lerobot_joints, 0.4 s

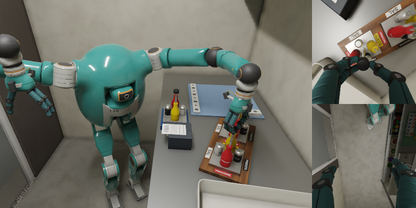R joints 116 126 -59 130 126 -107 -22, 271 -387 286, 0 0 -100, 50 87 0, 126, tips 0 -75 146, 12 74 147, -12 74 147. L joints 113 64 -75 65 -81 98 119, 616 302 188, -1 0 -100, -2 100 0, 20, tips 0 19 145, 12 -19 146, -12 -18 146. Torso joints 410. Base. Camera 1045 -288 707, -75 41 -53, 48 88 0
{"right_j1.pos": 116.0, "right_j2.pos": 125.7, "right_j3.pos": -59.1, "right_j4.pos": 129.7, "right_j5.pos": 126.4, "right_j6.pos": -107.2, "right_j7.pos": -21.8, "right_grip.pos": 100, "right_thumb_x.pos": 0.0, "right_thumb_y.pos": -74.9, "right_thumb_z.pos": 145.6, "right_index_x.pos": 11.5, "right_index_y.pos": 73.6, "right_index_z.pos": 146.7, "right_middle_x.pos": -11.5, "right_middle_y.pos": 73.6, "right_middle_z.pos": 146.7, "left_j1.pos": 113.1, "left_j2.pos": 64.1, "left_j3.pos": -74.9, "left_j4.pos": 65.3, "left_j5.pos": -81.3, "left_j6.pos": 97.9, "left_j7.pos": 118.6, "left_grip.pos": 16, "left_thumb_x.pos": 0.0, "left_thumb_y.pos": 19.1, "left_thumb_z.pos": 145.1, "left_index_x.pos": 11.5, "left_index_y.pos": -18.9, "left_index_z.pos": 146.4, "left_middle_x.pos": -11.5, "left_middle_y.pos": -17.9, "left_middle_z.pos": 146.4, "t1.pos": 409.9, "forward.pos": 0.0, "left.pos": 0.0, "turn_left.pos": 0.0}

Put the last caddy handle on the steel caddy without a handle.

{"right_j1.pos": 116.0, "right_j2.pos": 125.7, "right_j3.pos": -59.1, "right_j4.pos": 129.7, "right_j5.pos": 126.4, "right_j6.pos": -107.2, "right_j7.pos": -21.8, "right_grip.pos": 100, "right_thumb_x.pos": 0.0, "right_thumb_y.pos": -74.9, "right_thumb_z.pos": 145.6, "right_index_x.pos": 11.5, "right_index_y.pos": 73.6, "right_index_z.pos": 146.8, "right_middle_x.pos": -11.5, "right_middle_y.pos": 73.6, "right_middle_z.pos": 146.8, "left_j1.pos": 112.5, "left_j2.pos": 64.2, "left_j3.pos": -74.9, "left_j4.pos": 65.7, "left_j5.pos": -81.5, "left_j6.pos": 97.2, "left_j7.pos": 118.8, "left_grip.pos": 4, "left_thumb_x.pos": 0.0, "left_thumb_y.pos": 0.1, "left_thumb_z.pos": 137.1, "left_index_x.pos": 11.5, "left_index_y.pos": -3.4, "left_index_z.pos": 140.9, "left_middle_x.pos": -11.5, "left_middle_y.pos": -3.3, "left_middle_z.pos": 140.9, "t1.pos": 409.9, "forward.pos": 0.1, "left.pos": 0.0, "turn_left.pos": 0.0}
